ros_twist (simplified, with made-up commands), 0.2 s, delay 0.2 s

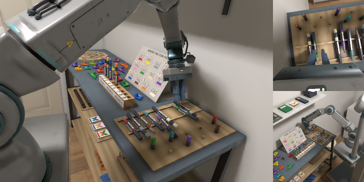R 591 235 78, 5 -39 -92, -99 -13 0, 18. Base. Camera 202 -280 391, 33 84 -43, 94 -33 7

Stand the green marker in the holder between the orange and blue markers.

twist: {linear: {x: 0.004, y: -0.003, z: -0.032}, angular: {x: -0.03, y: 0.00, z: 0.03}}
gripper: {position: 0.018}
cmd_vel: {linear: {x: 0.000, y: 0.000}, angular: {z: 0.00}}
